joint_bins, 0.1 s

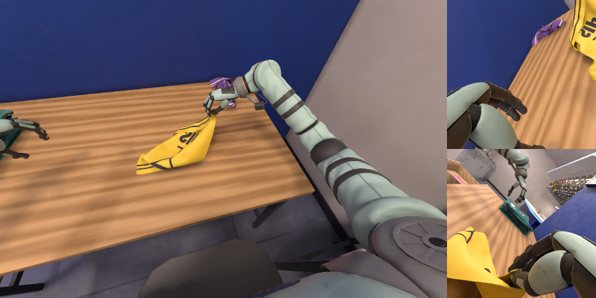R joints 55 38 -20 85 121 -87 -21, 559 -103 977, 6 38 -92, 16 91 38, 0, tips 14 41 102, 19 46 105, 4 45 104. L joints 25 81 -6 100 116 -66 -2, 518 386 994, 14 -10 -98, -81 56 -18, 46, tips 13 -10 104, 18 -68 105, 3 -69 105. Torso joints 224. Base. Head -15 45. Camera 148 -20 1339, 57 -18 -80, -26 -97 4

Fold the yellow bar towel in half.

124 130 129 125 129 126 122 0 128 128 128 128 128 128 128 128 128 128 128 128 128 128 128 128 144 128 128 128 128 128 128 128 128 128 128 128 128 128 128 128
